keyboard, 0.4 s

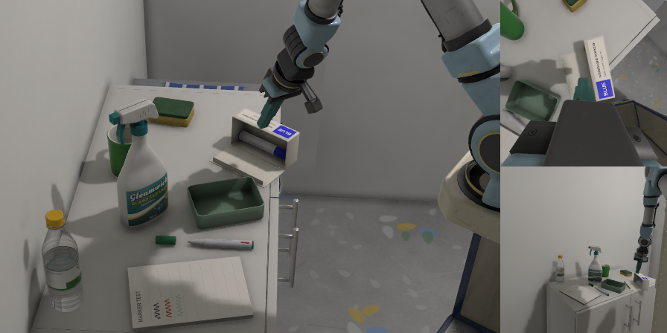R 59 993 1428, -28 92 27, 81 7 59, 0. Camera 1109, 2 61 79, 100 -3 0

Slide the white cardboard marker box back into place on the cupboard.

> d9 r2 w17 k1 q6 j1 z40
